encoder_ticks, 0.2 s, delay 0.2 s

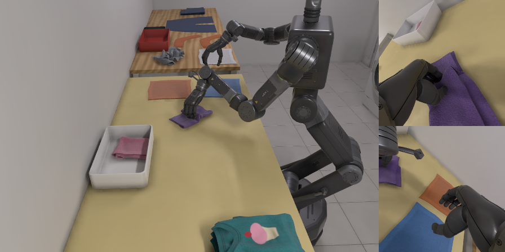R joints 52 52 -47 118 53 -72 29, 477 -182 183, 8 4 -100, 90 43 9, 51, tips 15 14 124, 21 79 126, 4 80 125, -12 80 122, -28 82 109. L joints 30 -6 -29 83 -30 -109 82, 502 121 18, 1 0 -100, -43 -90 -1, 6, tips 16 -41 121, 20 -62 125, 4 -61 124, -13 -61 122, -28 -60 110. Torso joints 303. Base. Camera 32 1433 823, 29 -80 -53, -94 -33 -3
2640,2637,1513,3396,2653,1230,2375,51,15,14,124,21,79,126,4,80,125,-12,80,122,-28,82,109,2394,1983,1723,2990,1702,809,2978,6,16,-41,121,20,-62,125,4,-61,124,-13,-61,122,-28,-60,110,303,0,0,2048

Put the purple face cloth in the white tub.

2640,2637,1513,3396,2653,1230,2375,51,15,14,124,21,79,126,4,80,125,-12,80,122,-28,81,109,2422,2014,1675,3020,1744,759,2984,0,19,-67,108,20,-42,117,5,-50,121,-13,-55,122,-28,-58,110,303,0,0,2048
